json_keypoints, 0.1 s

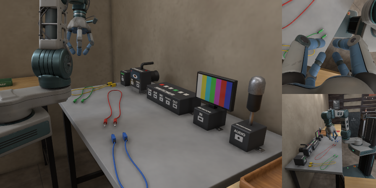R 454 100 253, -26 -19 -95, -79 60 10, 32, tips 0 -26 157, 25 0 157, 0 25 157, -25 0 157. Base. Camera -237 -788 391, 76 57 -31, 60 -80 0
{"arm": {"points": [485.5, 122.4, 366.4, 474.7, 84.1, 250.2, 433.3, 115.4, 255.5], "thumb": [0.0, -25.8, 157.5], "index": [25.3, 0.0, 157.4], "middle": [0.0, 25.4, 157.4], "ring": [-25.3, 0.0, 157.4]}, "base": [0.0, 0.0, 0.000]}

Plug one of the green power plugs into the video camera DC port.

{"arm": {"points": [469.3, 159.7, 329.9, 456.9, 116.3, 215.6, 408.7, 134.5, 226.1], "thumb": [0.0, -26.2, 157.8], "index": [25.7, 0.0, 157.5], "middle": [0.0, 25.7, 157.5], "ring": [-25.7, 0.0, 157.5]}}
